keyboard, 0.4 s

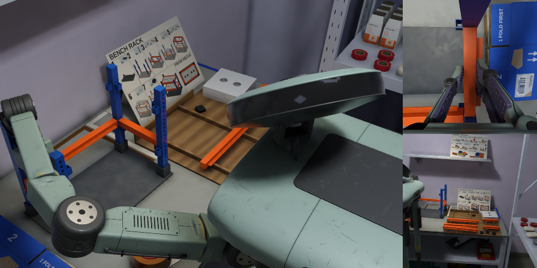R -396 876 826, 12 98 -15, -61 -4 -79, 22. Base. Camera 1043, 1 63 78, 100 -2 0

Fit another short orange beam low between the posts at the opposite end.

> f6 x10
